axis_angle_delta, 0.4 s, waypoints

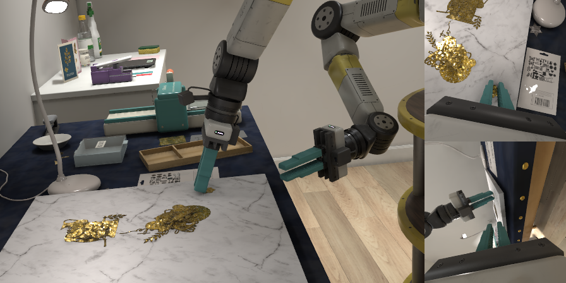R 511 -82 46, 88 47 -9, -8 -4 -100, 13. L 691 -84 36, 35 0 -94, 0 -100 0, 14. Camera 683 1033 464, -2 -96 -29, -99 5 -9

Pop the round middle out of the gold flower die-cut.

right position: 0.0 0.0 0.0
left position: -1.4 0.1 -0.2; rotation: -0.05 1.00 -0.06 0.3; gripper: 1.3
